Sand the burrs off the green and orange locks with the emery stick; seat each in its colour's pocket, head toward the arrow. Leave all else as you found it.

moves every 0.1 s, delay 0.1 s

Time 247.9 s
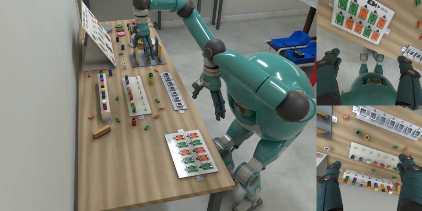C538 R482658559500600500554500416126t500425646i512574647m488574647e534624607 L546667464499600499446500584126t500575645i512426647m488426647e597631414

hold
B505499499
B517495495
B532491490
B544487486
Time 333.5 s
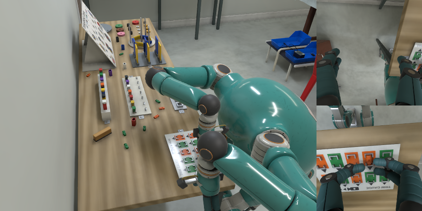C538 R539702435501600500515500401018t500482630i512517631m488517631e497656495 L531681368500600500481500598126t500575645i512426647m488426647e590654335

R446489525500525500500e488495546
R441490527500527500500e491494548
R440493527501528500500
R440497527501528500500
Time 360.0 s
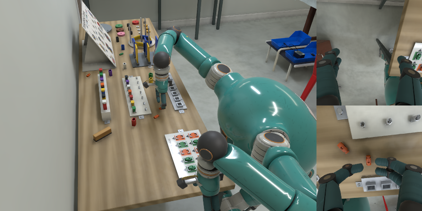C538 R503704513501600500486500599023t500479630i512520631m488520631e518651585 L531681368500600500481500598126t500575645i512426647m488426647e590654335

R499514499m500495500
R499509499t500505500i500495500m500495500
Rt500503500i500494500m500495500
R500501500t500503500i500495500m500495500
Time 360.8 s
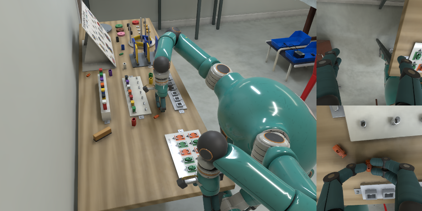C538 R503709512501600500484501599006t500486630i512510632m488510631e518653585 L531681368500600500481500598126t500575645i512426647m488426647e590654335

R500494500t500503497i500497497m500498498
R500488498t500506495i500495496m500496497
R501487486t500508495i500494496m500494497
R502489472t500508495e479490475
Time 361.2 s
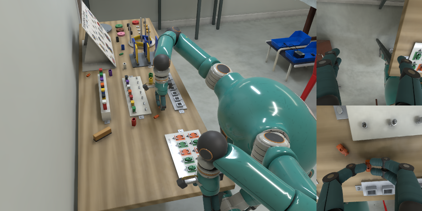C538 R503705511501600499484501599006t500486630i512509631m488510631e518652585 L531681368500600500481500598126t500575645i512426647m488426647e590654335

R508489459501499500500t500509495i500493496e472485463
R517488451500499500500
R525488448
R529490449499499500500
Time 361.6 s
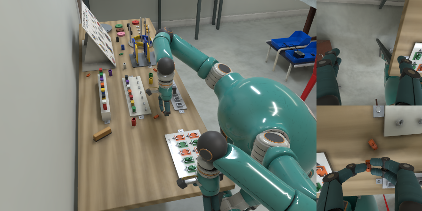C538 R508701493501600500483500599006t500486630i512509631m488510631e507647570 L531682368500600500481500598126t500575645i512426647m488426647e590654335

R533493450e483481443
R533496450e488481441
R534500450500499500500e491485439
R533504451e496488438
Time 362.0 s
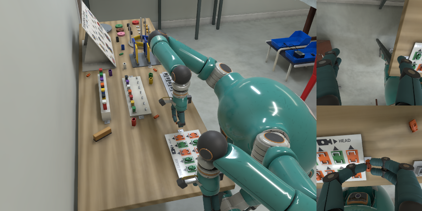C538 R522698472500600500482500598006t500486630i512509631m488510631e499639545 L531681368500600500481500598126t500575645i512426647m488426647e590654335

R533507451499499499500e501491438
R532508453499499499500
R527509460
R520509470e504506462
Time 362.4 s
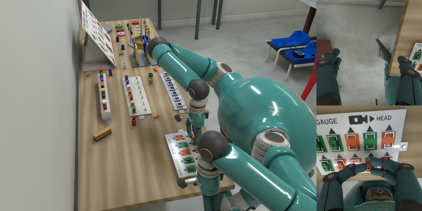C538 R537701449501600501481499598006t500486630i512509631m488510631e500635513 L531682368500600500481500598126t500575645i512426647m488426647e590653335

R510506483e502506479
R503502495e499504495
hold
hold
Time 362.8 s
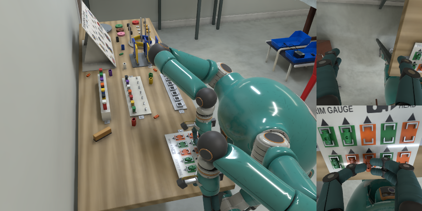C538 R540703445501600500481500598006t500486630i512509631m488510631e500637507 L531681368500600500481500598126t500575645i512426647m488426647e590654335

hold
hold
R499503501
R498505501
R498507501
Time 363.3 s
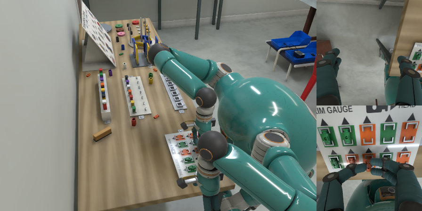C538 R539703445501600500481500598006t500486630i512509631m488510631e500637508 L531681368500600500481500598126t500575645i512426647m488426647e590654335

R499507500t500507496i500494497m500495498
R500505500t500502499i500498499m500498499
R500503500t500499500i500501500m500501500
Rt500498500i500502500m500502500
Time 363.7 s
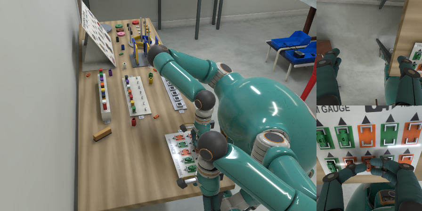C538 R539706445501600500481500598006t500486630i512509631m488510631e499639507 L531682368500600500481500598126t500575645i512426647m488426647e590654335

Rt500496500i500504500m500504500
Rt500497500i500505500m500505500
Rt500499500
R500499500t500501499
